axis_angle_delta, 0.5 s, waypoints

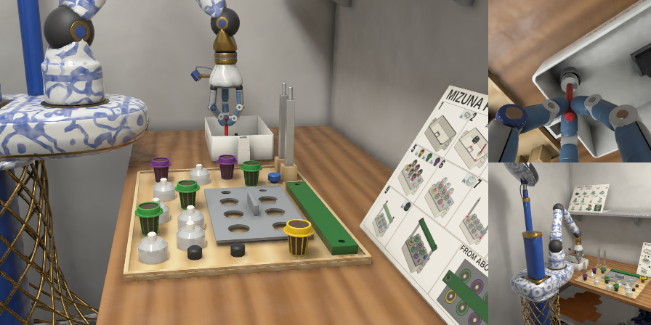R 434 58 110, 0 -1 -100, 89 46 0, 5, tips 0 -10 146, 9 5 146, -9 5 146. Base. Camera 278 -1319 394, 14 95 -28, 99 -15 0

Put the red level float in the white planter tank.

position: 0.0 0.0 -1.9; rotation: 0.99 -0.14 0.00 0.5; gripper: 0.0; thumb: 0.0 0.9 -0.5; index: -1.3 -0.7 -0.8; middle: 1.3 -0.7 -0.8
